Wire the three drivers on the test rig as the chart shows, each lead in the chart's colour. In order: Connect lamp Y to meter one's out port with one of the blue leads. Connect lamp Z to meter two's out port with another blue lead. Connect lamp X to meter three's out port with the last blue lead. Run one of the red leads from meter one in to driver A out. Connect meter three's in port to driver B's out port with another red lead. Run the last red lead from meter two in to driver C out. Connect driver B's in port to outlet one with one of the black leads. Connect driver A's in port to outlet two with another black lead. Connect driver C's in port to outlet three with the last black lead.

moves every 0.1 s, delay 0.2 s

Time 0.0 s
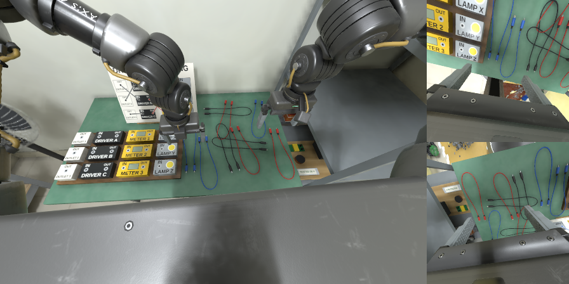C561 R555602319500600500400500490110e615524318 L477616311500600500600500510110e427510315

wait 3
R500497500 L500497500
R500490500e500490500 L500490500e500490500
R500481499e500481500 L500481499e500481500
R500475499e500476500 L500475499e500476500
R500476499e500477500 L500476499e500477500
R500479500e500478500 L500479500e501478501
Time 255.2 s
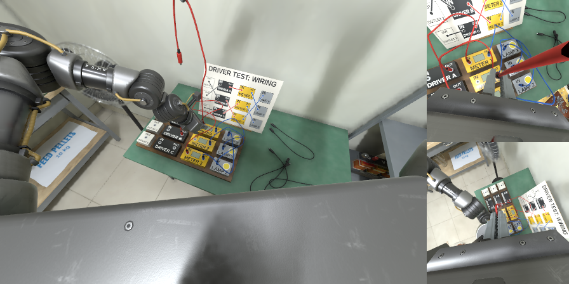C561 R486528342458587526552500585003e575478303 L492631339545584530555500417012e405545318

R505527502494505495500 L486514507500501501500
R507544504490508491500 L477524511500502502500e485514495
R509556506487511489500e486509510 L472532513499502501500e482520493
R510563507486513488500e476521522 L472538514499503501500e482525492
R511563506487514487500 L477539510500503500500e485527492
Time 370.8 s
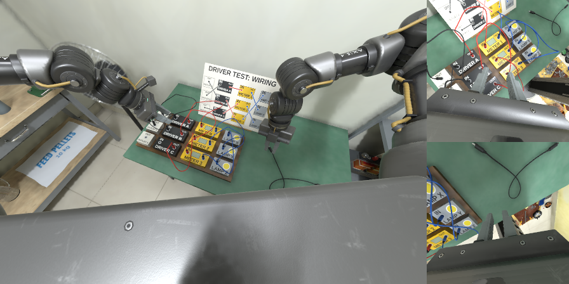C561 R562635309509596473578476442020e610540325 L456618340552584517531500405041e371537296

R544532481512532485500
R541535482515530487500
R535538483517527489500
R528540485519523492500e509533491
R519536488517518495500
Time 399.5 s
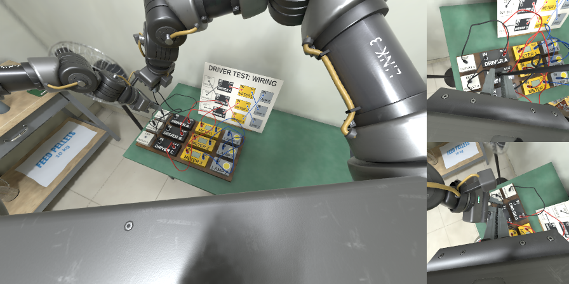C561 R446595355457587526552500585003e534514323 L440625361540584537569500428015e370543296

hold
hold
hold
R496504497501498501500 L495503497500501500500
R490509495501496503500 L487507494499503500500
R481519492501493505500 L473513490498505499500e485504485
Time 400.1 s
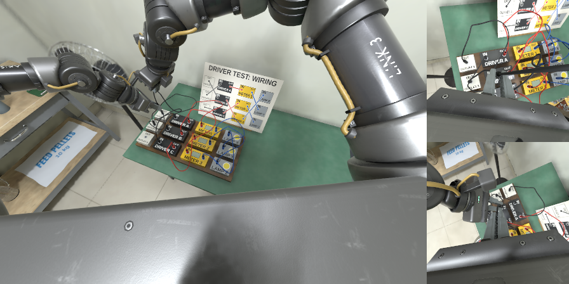C561 R446595355457587526552500585003e534514323 L440625361540584537569500427012e370543296

R474526490502490506500 L463518487498506498500e480506479
R470534488503488507500 L456525485499507497500
R470539487503487508500 L456531484500508498500
R474543488503486508500 L460533485502508499500
R480546490503487508500 L466536487503508500500
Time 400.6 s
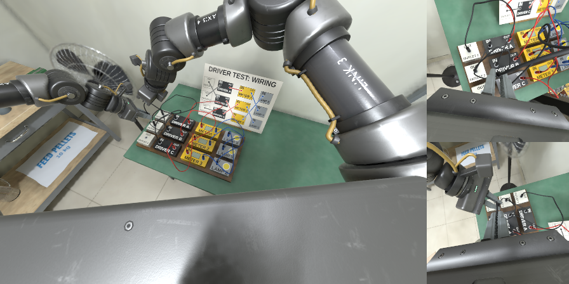C561 R435609350446581521538501593003e530525325 L423636355546583531561496421012e362548288

R487548492502488508500e500554506 L473538489503507500500
R493543495502489507500 L482536493503506500500
R500539499502491505500e509545504 L490533495e504516503
R504530500502493504500e509538503 L497526498501501501500
R505521500501496503500 L500517499
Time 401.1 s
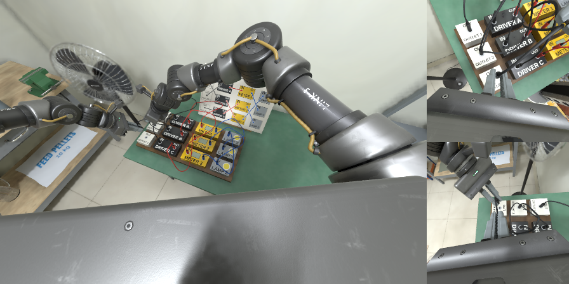C561 R427630346434574512519501598003e528549328 L409653350550582529551499414012e358558281

R505513500501498502500 L501511499
R503506499500499501500 L500504500
hold
hold
hold
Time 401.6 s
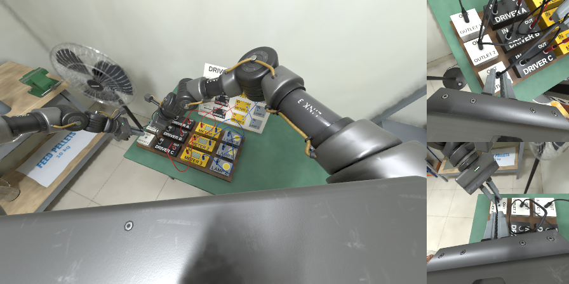C561 R428640346430570509512500599003e531561328 L408661349549582529551500414012e360563282

hold
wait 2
L501504499
L502508499
L502510499
L501509500
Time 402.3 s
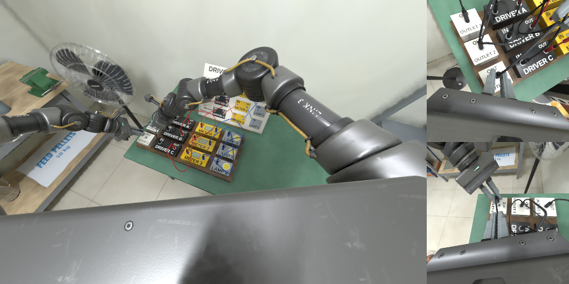C561 R428640347430571508512500599003e531561328 L408662349549582529551500414012e360563282

L501507500
L500506499
L500506499500500500500
L499507499
L498508499
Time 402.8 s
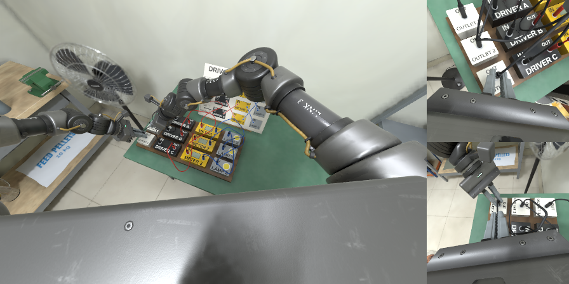C561 R428640346430571508512500599003e531561328 L409666349550582529550500414012e361566283

L498508499
L497509498
L497511498
L497514498
L496515498
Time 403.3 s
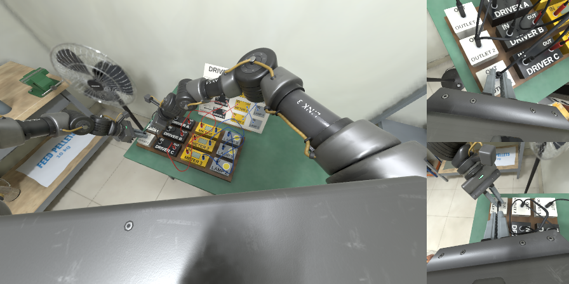C561 R427641347430571508512500599003e531561329 L409667350550581529550500413012e361568284

L496516497
L497514497
hold
hold
hold
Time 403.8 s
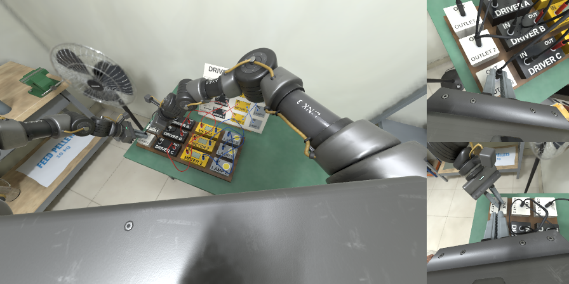C561 R427641347430571508512500599003e530562329 L409669350551580530550501413012e362569284

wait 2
L497510497
L498508497
L499506498
L500504498
L500504498501500497500
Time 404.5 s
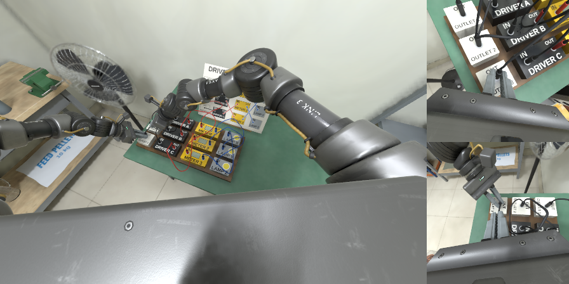C561 R427641347430571508512500599003e530561329 L409669350551581530550501413012e362569284

L499503498504500493500
L499503498505499490500
L499504498505499490500
L498504497505500490500
L498504497505500491500
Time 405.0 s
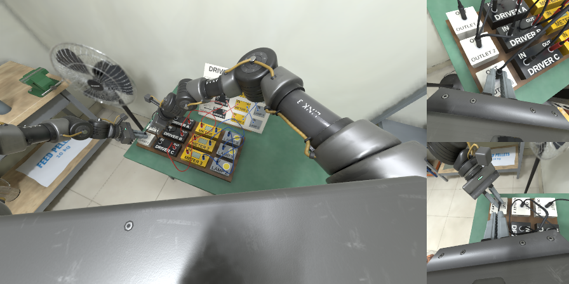C561 R427641347430571508512500599003e531561328 L409669350557575534550501414012e360572281

L499504498503500494500
hold
hold
hold
hold
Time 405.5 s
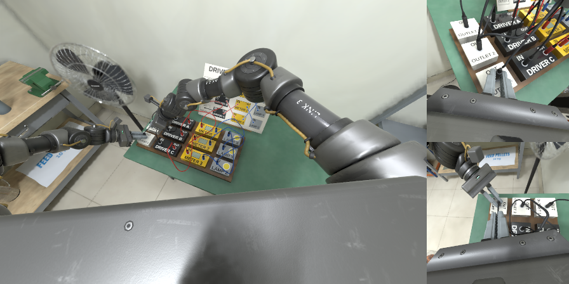C561 R427641346430571508512500599003e531561328 L409669350567563539550501413011e360577276

hold
hold
hold
hold
hold
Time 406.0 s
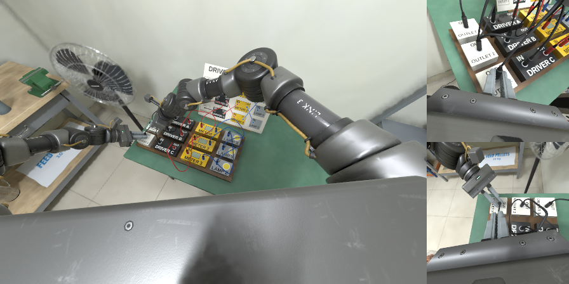C561 R427641346430571508512500599003e531561328 L409669350567563539550501413012e359577276

hold
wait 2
R496500500
R490503501
R486506501 L498503497
R486507502
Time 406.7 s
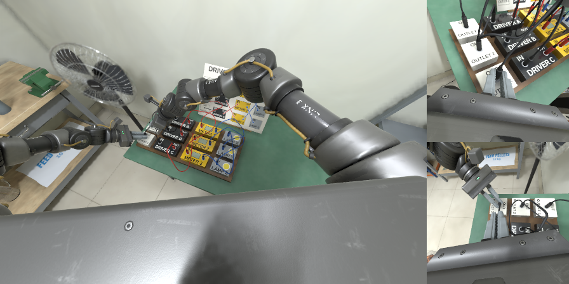C561 R427641347430571508512500599003e530562328 L409669350567563539550501413012e359577276

R487506501 L497503497
R491504500
R495502499
L497503497
R500500500
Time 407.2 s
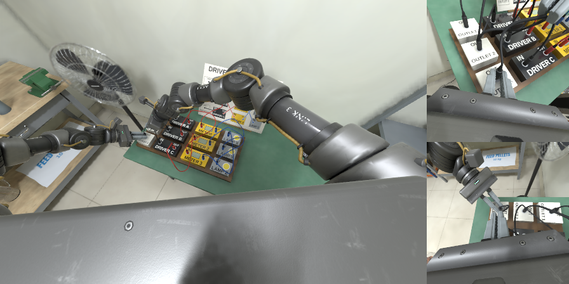C561 R421644347430571508511500599003e523565324 L409669349567563539550501413012e359577276

L498503497
hold
hold
hold
hold
R499501500
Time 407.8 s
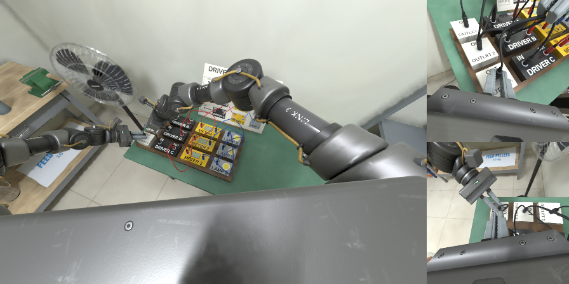C561 R420644347430571508512500599003e523565324 L408669349567563539550501413012e359577276

R498501500
hold
hold
hold
hold
hold
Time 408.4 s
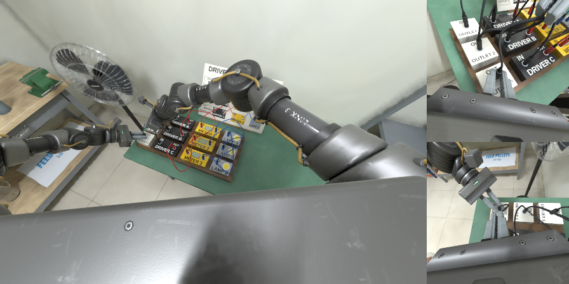C561 R420644347430571508512500599003e522566324 L408669349567563539550501413012e359577276

L499504498
hold
L500505498
L500505498
L500505498
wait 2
L499505498
L499506498
L500507498
L500508498
L500510498
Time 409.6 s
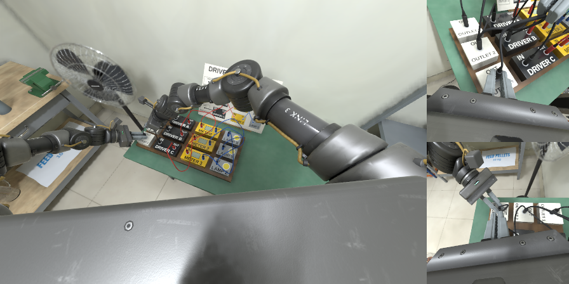C561 R420644348430571508512500599003e522566324 L408669350567563539550501413012e359578276

L499511498
L499511498
hold
L500508498
hold
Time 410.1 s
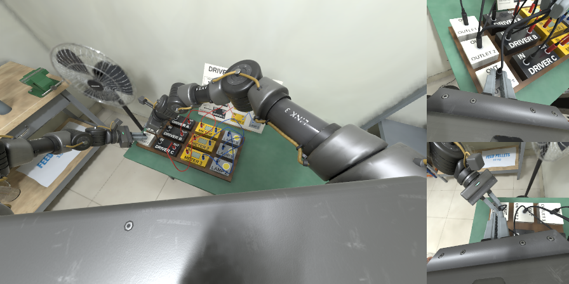C561 R420644348430571508512500599003e522566324 L408671350567563539550501413012e360579277

hold
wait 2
L500504499
L500501499
L501500499e500494503
L501499499
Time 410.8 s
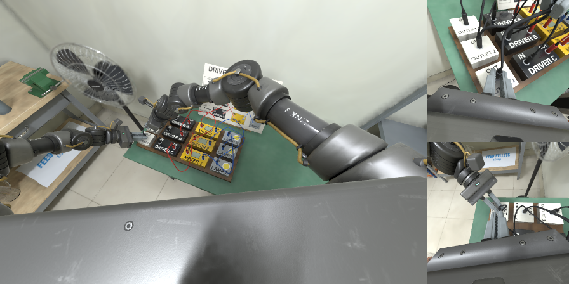C561 R420644348430571508512500599003e522566324 L408671350567563539550501414012e360579277

hold
hold
hold
R501500499500500500517 L500498499500500500510
hold
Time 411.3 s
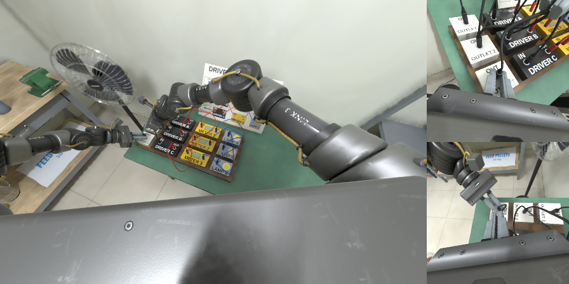C561 R420644347430571508512500599003e523566324 L409671349566564538550500413010e360577277

hold
L501499500
R501500500500500500509 L501500501500500500510
R503501499
R505502498 L501500500500500500507
